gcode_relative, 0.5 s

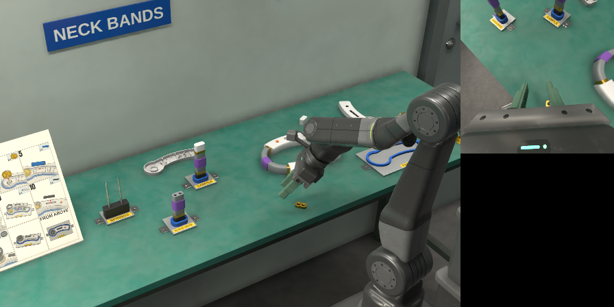R 417 86 875, 37 42 -83, 74 -67 -1, 37. Base. Camera -733 936 1974, 71 -42 -57, -51 -86 0

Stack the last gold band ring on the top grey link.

G91 G1 X-16.6 Y-45.1 Z-20.2 A-0.4 B0.4 C-7.1 S37.4
